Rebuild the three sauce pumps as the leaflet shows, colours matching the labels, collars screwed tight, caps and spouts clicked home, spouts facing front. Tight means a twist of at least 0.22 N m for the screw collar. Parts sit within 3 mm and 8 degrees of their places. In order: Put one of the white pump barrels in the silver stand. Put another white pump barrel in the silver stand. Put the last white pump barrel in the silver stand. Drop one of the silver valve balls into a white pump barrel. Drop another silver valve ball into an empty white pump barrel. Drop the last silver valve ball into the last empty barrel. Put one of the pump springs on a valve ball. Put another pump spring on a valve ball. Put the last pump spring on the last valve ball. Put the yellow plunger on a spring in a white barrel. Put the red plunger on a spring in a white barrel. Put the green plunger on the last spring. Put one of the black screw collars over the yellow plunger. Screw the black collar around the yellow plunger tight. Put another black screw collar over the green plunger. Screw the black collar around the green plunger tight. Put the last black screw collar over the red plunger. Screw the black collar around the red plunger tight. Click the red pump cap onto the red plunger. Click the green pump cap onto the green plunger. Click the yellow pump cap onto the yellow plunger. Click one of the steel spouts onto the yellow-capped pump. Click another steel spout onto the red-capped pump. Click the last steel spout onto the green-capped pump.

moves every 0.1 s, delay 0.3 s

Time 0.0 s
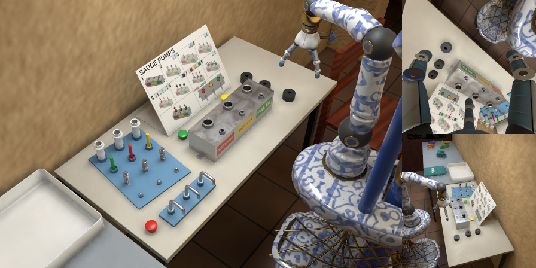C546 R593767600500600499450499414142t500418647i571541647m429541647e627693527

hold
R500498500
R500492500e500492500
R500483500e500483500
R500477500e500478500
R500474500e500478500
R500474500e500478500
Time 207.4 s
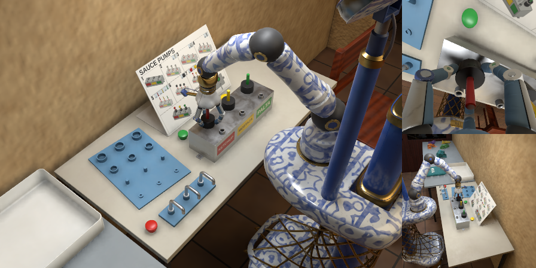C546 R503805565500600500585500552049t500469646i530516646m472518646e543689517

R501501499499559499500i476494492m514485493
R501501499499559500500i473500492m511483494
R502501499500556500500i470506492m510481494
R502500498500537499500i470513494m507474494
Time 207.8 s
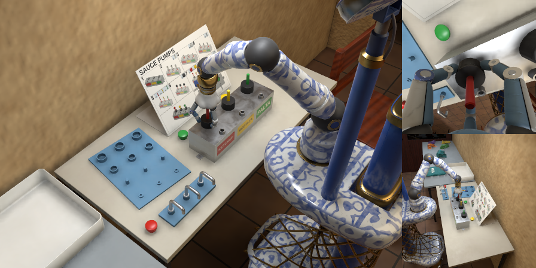C546 R502806564500600500596500473049t500469646i535509646m477520645e539693511

Ri473513494m504469493
R499501497499505500500
hold
Ri477502493m507476493
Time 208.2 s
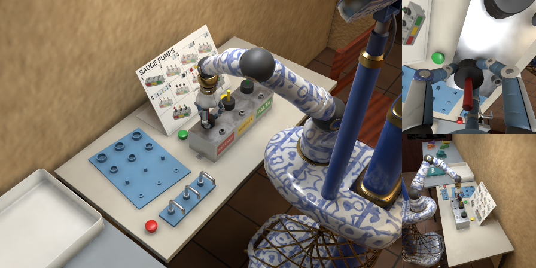C546 R503806565500600500563500422049t500466647i530510646m481526644e537696507

Rt500513496i484497495m508484495
R499501498500501500500t500505499i494500499m503495499
R499501499500500500500t500499500i500501500m500501500
R499501499500499500500t500499500i500501500m499501500
R500501499500496500500t500498500i500501500m498500500
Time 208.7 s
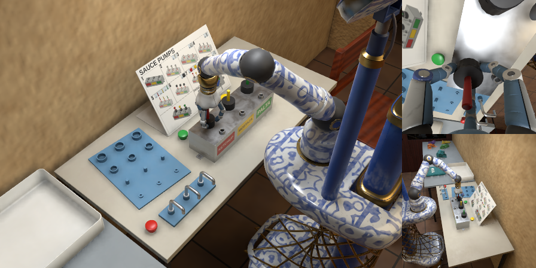C546 R503805565500600500562500421050t500466647i530514646m477520645e537696507

R500500499500488500500t500498500i500502500m497500500e500500501
R500500500500477500500t500495500i503504500m493502501
R500500500500465500500t500494500i504505500m492501501
R500500500500457500500t500497500i505504500m492500501
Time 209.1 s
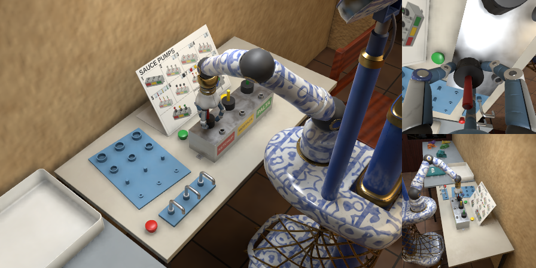C546 R503806564500600500568500426054t500463647i532516646m475521645e537696507

R500499500500454500500i502502500m495499500
R500499500500453500500m497499500
R500499501500453500500m498499500
R500499501500453500500
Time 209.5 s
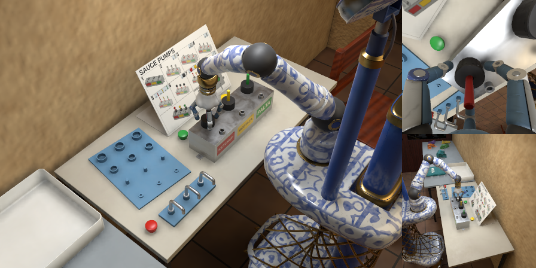C546 R503806564500600500597500475066t500458647i536521646m467522646e539693511

R500499500500453500500
R500500500500456500500
R501500500500472500500
R500499501500489500500
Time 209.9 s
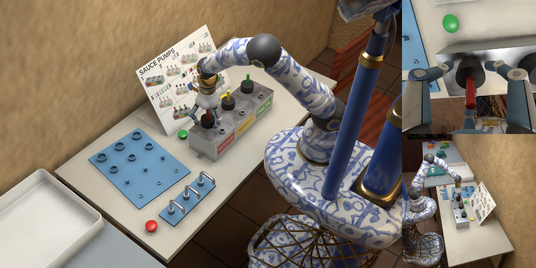C546 R502806564500600500591500542066t500459647i536521646m465520646e543690517

R500499500
R500500500
Rt500503500i498499500m502499500
R500500500500501500500t500505500i496498500m504497500
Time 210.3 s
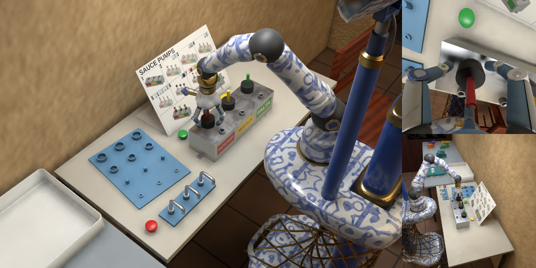C546 R503806564500600500577500563066t500459647i536521646m465520646e544689519

R500500500500502500500t500505500
Rt500506500i496498500m504498500
R500499500500502500500t500506500i496498500m504498500
R500499500500502500500t500506500i496498500m504498500
R500500500500502500500t500506500i501500500m504498500
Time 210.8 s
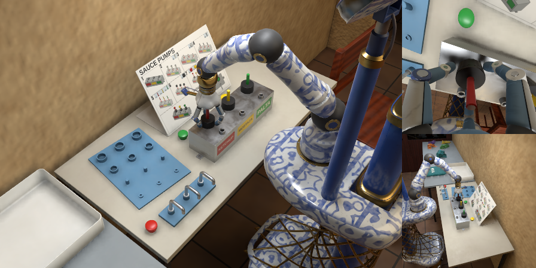C546 R503806564500600500578500562057t500464647i532519646m469518646e544689519

R500500500500503500500t500502500i498499500m501499500
R500500500500505500500t500507497i490495497m508495497
R501500500500509500500t500512495i482490494m515490494
R501500500500516500500t500516494i478488492m519488492
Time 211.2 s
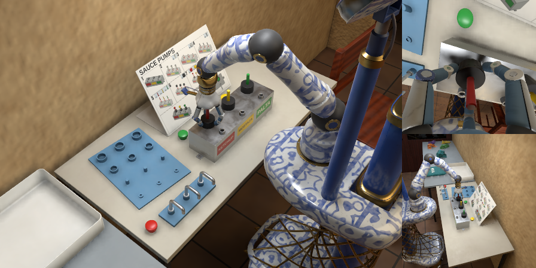C546 R502806564500600500580500559052t500469647i532518647m471518647e543689519

R500500500500528500500i478490492
R500500500500540500500i476493492m515486493
R500500501500547500500i474497492m512483493
R501500500500550500500i474501492m509477493
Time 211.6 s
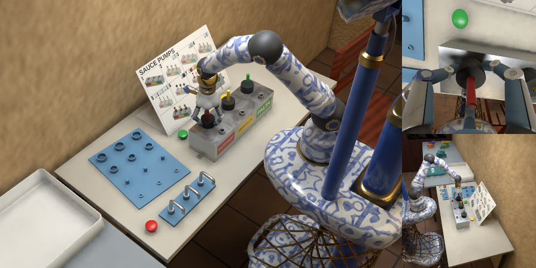C546 R503806564500600500592500540050t500470646i534513646m476520646e542690517

R502500499500552500500i473506493m507472493e490511482
R502500498500552500500i473509493m508473492
R501500498500552499500i473510494m507471492
R502501498499549499500
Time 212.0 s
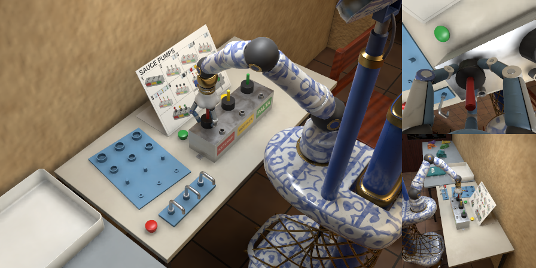C546 R502806565500600500596500473049t500469647i533507645m478524645e539693512

R502501498499532500500m513482493
R503501497499514500500i472505492m517489493
Rm517492494
R502500497500502499500
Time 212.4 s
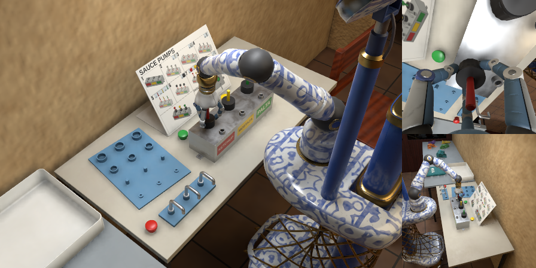C546 R502806565500600500564500423049t500469647i531516646m470510645e536697507

hold
hold
Rt500512496i481496495m513493496
R502501497499500500500t500504499i493500499m504498499
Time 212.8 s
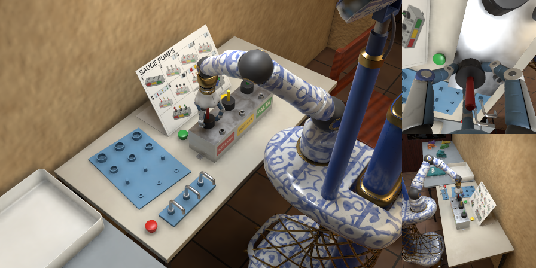C546 R502806565500600501562501421049t500469647i531516646m471511645e536697506

R502501497499499500500t500499500i500501500m499500500
R502500498500497499500t500499500i500502500m499501500
R502500498500488499500t500499500i501502500m498502500
R502500499500477500500t500499500i502502500m498502500
R501500499500465500500t500495499i504503500m495504500
R500500499500457500500t500493499i504503500m495506501
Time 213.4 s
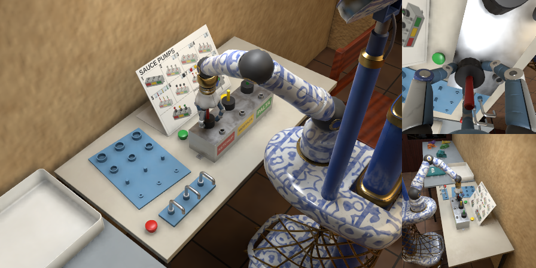C546 R502806565500600500565500424053t500466647i533517647m470511646e536697506

R500500500500453500500i501502500m496506501
R500499501500453500500t500498500m498505501
R500499500500453500500
R500499500500452500500
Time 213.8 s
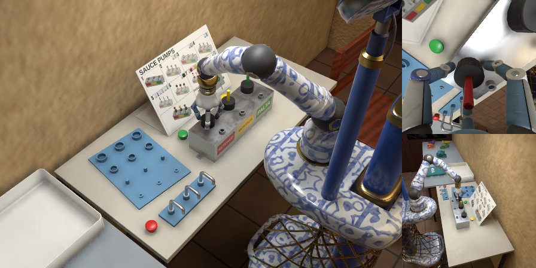C546 R503806564500600500594500466064t500460646i536520647m465516646e539693511

R500499500500453500500m500501500
R500499500500456500500
R500500500500472500500
hold
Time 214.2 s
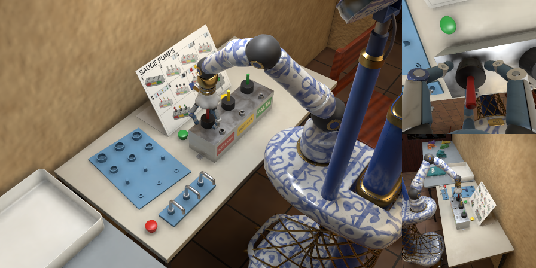C546 R503806564500600500594500534066t500459646i536520647m464520647e543689517

hold
R500499500500500500500
Rt500503500i497499500m503499500
Rt500505500i495498500m505498500
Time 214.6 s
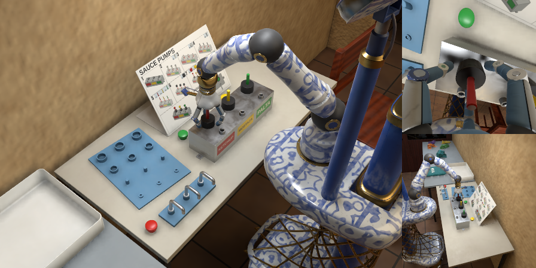C546 R503806564500600500578499563066t500459646i536520647m465520647e544689519

R500500500499501500500
R500500500499502500500t500505500i496497500m504497500
R500500501500502500500t500505500i500499500m504497500
R501500500500502500500t500505500m504497500
R501500500500503500500t500505500i500501500m501500500
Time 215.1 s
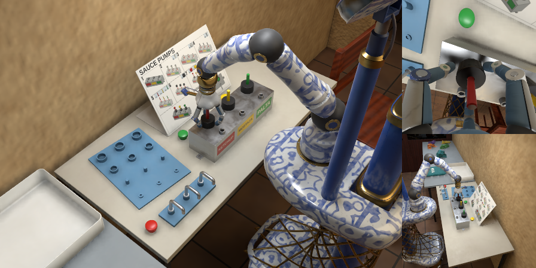C546 R503806564500600500578500563058t500463647i532519647m469519647e544689520

R500500500500504501500t500505500
R500500500500505500500t500503499i494497499m505497499
R500500500500509500500t500508497i486492496m514491495
R500500500500515500500t500514494i479488492m520487491
